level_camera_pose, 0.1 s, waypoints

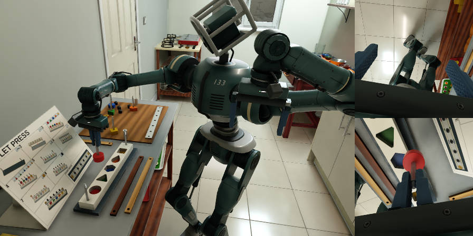R -316 568 847, 1 100 0, -93 1 36, 9. L 212 316 564, 0 100 0, -96 0 29, 110. Base. Camera 740, 1 47 88, 100 -3 0
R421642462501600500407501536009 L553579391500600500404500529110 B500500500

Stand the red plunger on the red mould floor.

R423644442500600499406501535000 L553579391500600501405499530110
